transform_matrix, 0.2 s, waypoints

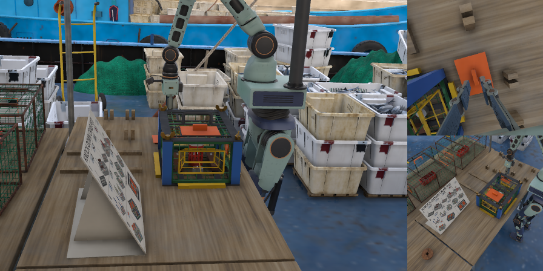R 392 -22 85, 0 0 -100, 4 -100 0, 27. Base. Camera 508 2008 681, -12 -94 -31, -99 11 4
matrix: 0.999 0.042 0.003 0.392 0.042 -0.999 -0.002 -0.022 0.003 0.002 -1.000 0.085; gripper: 0.027
base: 0.000 0.000 0.000

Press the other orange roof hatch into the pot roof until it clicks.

matrix: 0.999 0.042 0.002 0.393 0.042 -0.999 -0.002 -0.023 0.002 0.002 -1.000 0.059
